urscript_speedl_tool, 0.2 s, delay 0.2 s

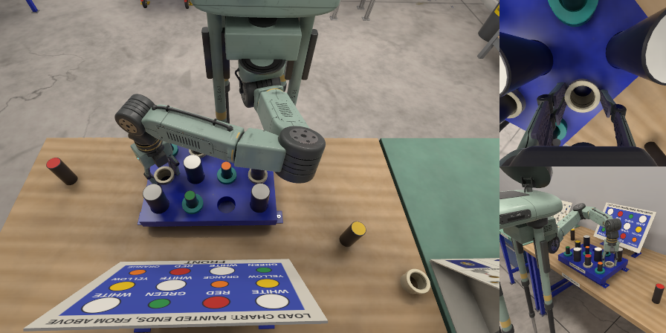R -235 691 417, 0 100 -1, -75 0 -66, 57. Base. Camera 770, 3 84 54, 100 -3 0

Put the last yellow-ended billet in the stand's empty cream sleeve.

speedl(in_tool([0.000, -0.005, -0.045, 0.00, 0.00, 0.00]), a=5)
rq_move(104)
set_base([0.000, 0.000, 0.00])
